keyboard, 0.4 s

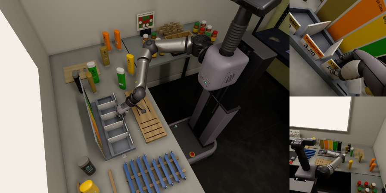R -120 918 543, -9 99 5, -92 -6 -38, 0, tips 13 35 104, 21 45 105, 5 45 105, -8 36 47. Base. Camera 955, 1 80 60, 100 -1 0

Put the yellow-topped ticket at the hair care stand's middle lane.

> a1 f7 w1 k4 l2
